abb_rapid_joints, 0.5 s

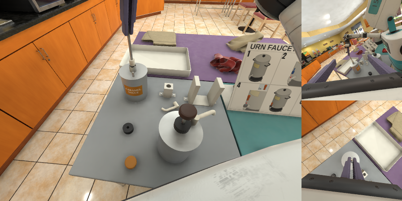R joints 113 19 -85 68 -86 92 35, 597 -80 321, 35 10 -93, 29 -96 0, 9. L joints 10 68 52 99 -36 93 -47, 318 361 467, 37 -92 -10, -89 -33 -31, 128. Torso joints 311. Base. Head -17 50. Camera 144 -23 476, 61 -19 -77, -30 -96 0
T_ROB_R: MoveAbsJ [113.3,18.6,-84.7,68.1,-85.8,92.3,34.5], vmax, fine, tool0;
T_ROB_R: g_MoveTo 9.1;
T_ROB_L: MoveAbsJ [9.7,67.7,52.2,99.0,-35.5,93.0,-47.2], vmax, fine, tool0;
T_ROB_L: g_MoveTo 128.0;
Set_torso [311.3];
Set_base [0.0,0.0,0.0];
Set_head [-17.2,49.9];

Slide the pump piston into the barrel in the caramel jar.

T_ROB_R: MoveAbsJ [106.3,22.5,-87.6,77.8,-90.3,85.2,39.5], vmax, fine, tool0;
T_ROB_R: g_MoveTo 0.0;
T_ROB_L: MoveAbsJ [9.7,67.6,52.3,99.0,-35.5,93.0,-47.1], vmax, fine, tool0;
Set_base [-0.2,0.0,0.0];
Set_head [-17.1,49.8];
